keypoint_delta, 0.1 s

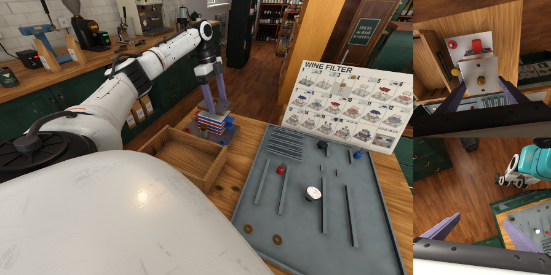R 482 86 -254, 0 100 0, -59 0 81, 128. L 47 359 613, 26 96 -14, 48 0 87, 94. Base. Head 54 41. Camera 505, 0 66 75, 100 0 0

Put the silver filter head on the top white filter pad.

R500500500 L500502500496500491505500508 B500500500
